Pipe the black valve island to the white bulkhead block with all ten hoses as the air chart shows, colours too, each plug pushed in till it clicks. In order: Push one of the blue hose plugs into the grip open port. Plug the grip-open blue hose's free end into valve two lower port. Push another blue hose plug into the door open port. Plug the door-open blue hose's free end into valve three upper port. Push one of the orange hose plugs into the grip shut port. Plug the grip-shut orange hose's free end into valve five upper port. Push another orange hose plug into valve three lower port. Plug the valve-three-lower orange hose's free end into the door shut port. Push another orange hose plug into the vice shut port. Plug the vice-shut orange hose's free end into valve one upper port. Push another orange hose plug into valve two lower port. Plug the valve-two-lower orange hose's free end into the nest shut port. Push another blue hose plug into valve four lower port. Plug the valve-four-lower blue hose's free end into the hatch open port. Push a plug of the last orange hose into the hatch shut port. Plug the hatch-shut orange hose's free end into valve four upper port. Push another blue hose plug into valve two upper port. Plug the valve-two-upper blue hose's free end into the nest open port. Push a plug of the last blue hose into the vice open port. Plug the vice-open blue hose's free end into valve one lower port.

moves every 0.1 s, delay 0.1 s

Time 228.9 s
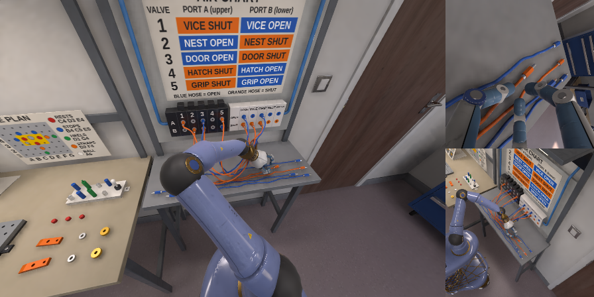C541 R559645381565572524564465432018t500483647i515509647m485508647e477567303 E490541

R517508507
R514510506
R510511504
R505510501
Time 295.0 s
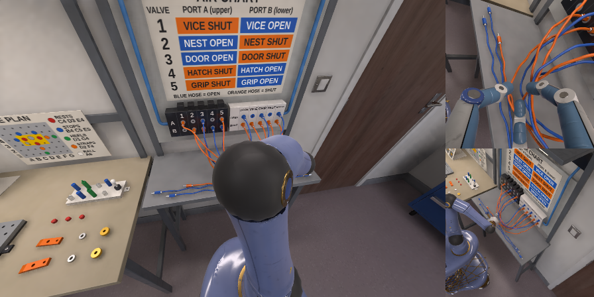C541 R508622350431561539542489590023t500481647i516510647m483510647e503540277 E490541

R450520495505491492500e464514486
R451520498506491492500e468514486
R451521502506491492500e472514488
R452522506506491492500e474514492
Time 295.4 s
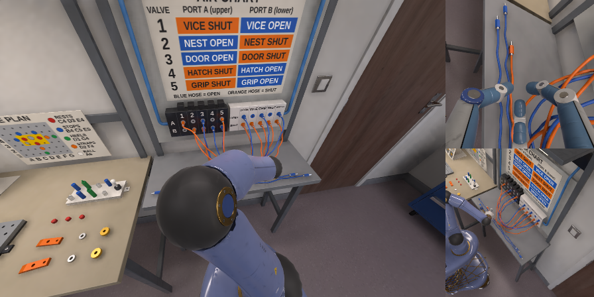C541 R488631349434566535528478593023t500481647i516510647m483510647e488546271 E490541

R457522509506491492500e477515497
R463522511506491492500e479516502
R473521510505492493500e482515506
R483518508504494495500e485513508
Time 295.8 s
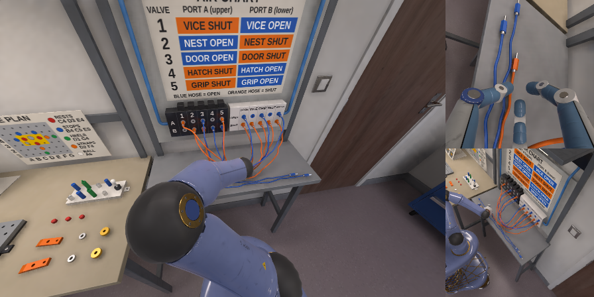C541 R472641353438571532512468594023t500481647i516510647m483510647e479553271 E490541

R491512505503497497500e491508506
hold
R500501501
R501500501500500500500
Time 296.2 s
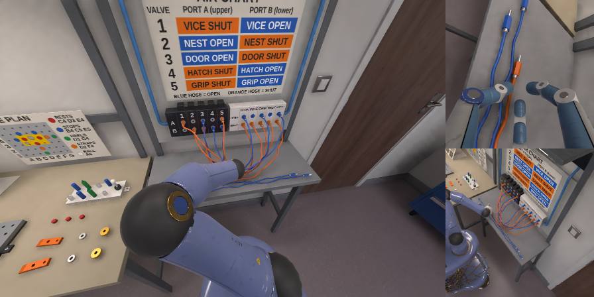C541 R470644354439572532509465593023t500481647i516510647m483510647e476555273 E490541

hold
Rm501499500
R496500500
R490500500500499500500
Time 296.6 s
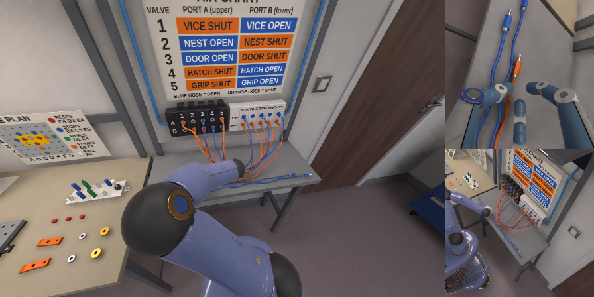C541 R469644354439572532509465593022t500481647i516510647m483510647e476555273 E490541

R485501499500498500500
R483502500500498500500
R483503500
R483504500500499500500
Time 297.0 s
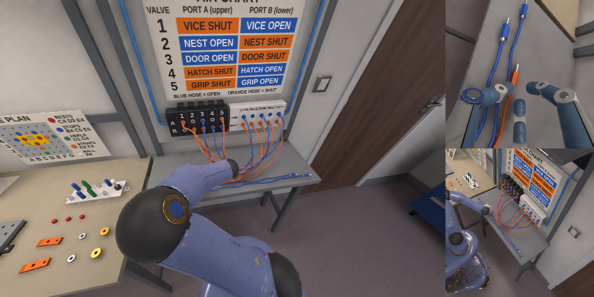C541 R463645354438572531506465594022t500481647i516510647m484509647e474556271 E490541

R487506503
R494508508500499500500
R499506512
R500502515
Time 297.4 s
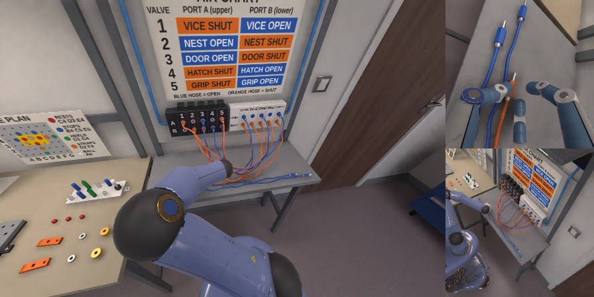C541 R459648357438572530505466594022t500481647i516510647m484509647e472559274 E490541

R499500515
R499500514
R500500509
hold
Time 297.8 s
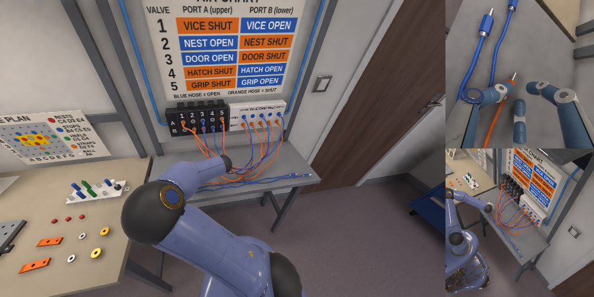C541 R459648362438573530505466594022t500481647i516510647m484509647e471561279 E490541

hold
Rt500501500i499499500
R504499499
R508499497500501500500
